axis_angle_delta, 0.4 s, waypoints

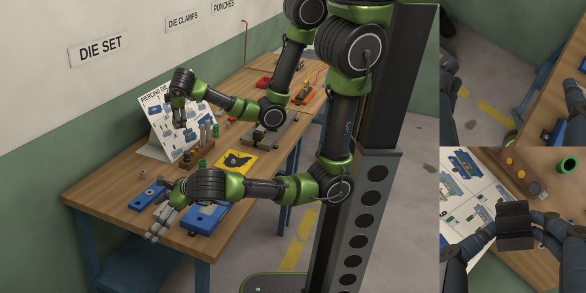R 510 -279 204, 2 -21 -98, -35 91 -21, 34, tips 0 -24 144, 12 27 146, -12 27 147. L 540 233 155, 67 0 -74, 0 -100 0, 126, tips 0 75 145, 12 -74 147, -12 -74 147. Base. Camera 399 1057 869, -4 -86 -50, -100 3 3

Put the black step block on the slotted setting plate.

right position: -14.1 -6.6 2.0; rotation: 0.17 -0.17 -0.97 21.7; gripper: 1.9; thumb: 0.0 2.4 -1.0; index: 0.0 -2.2 -0.7; middle: 0.0 -2.2 -0.7
left position: 0.0 0.0 0.0; rotation: -0.09 -0.98 0.19 0.1
base: 0.0 0.0 0.0
